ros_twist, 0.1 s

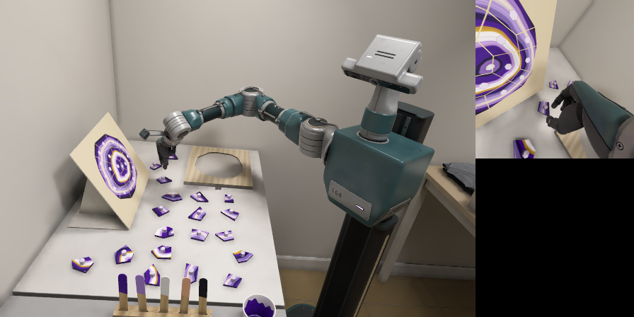R 365 -590 904, 0 0 -100, -13 -99 0, 9, tips 15 30 124, 15 63 125, 6 44 74, -10 40 66, -21 39 60. Base. Camera 805 391 1512, -55 -69 -47, -81 58 10

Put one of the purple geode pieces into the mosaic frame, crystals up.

twist: {linear: {x: -0.029, y: -0.107, z: -0.117}, angular: {x: 0.00, y: 0.02, z: -0.35}}
gripper: {position: 0.009}
thumb: {thumb_x: 0.000, thumb_y: 0.000, thumb_z: 0.000}
index: {index_x: 0.000, index_y: 0.000, index_z: 0.000}
middle: {middle_x: 0.000, middle_y: 0.000, middle_z: 0.000}
ring: {ring_x: 0.000, ring_y: 0.000, ring_z: 0.000}
little: {little_x: 0.000, little_y: 0.000, little_z: 0.000}
cmd_vel: {linear: {x: 0.000, y: 0.000}, angular: {z: 0.00}}
